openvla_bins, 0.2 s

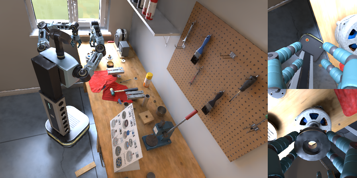R -423 -474 1755, -19 67 72, -21 69 -69, 47, tips 19 -31 130, 19 32 131, -19 32 131, -19 -33 131. L -612 -462 1758, -19 65 74, 98 14 13, 36, tips 19 26 131, 19 -26 131, -19 -26 131, -19 25 131. Base. Camera 1281, 19 -66 -72

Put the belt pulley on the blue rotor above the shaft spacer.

128 128 128 128 128 128 72 128 128 128 128 128 128 128 128 128 128 128 128 128 128 128 128 128 128 82 128 128 128 128 128 128 128 128 128 128 128 128 126 97 151
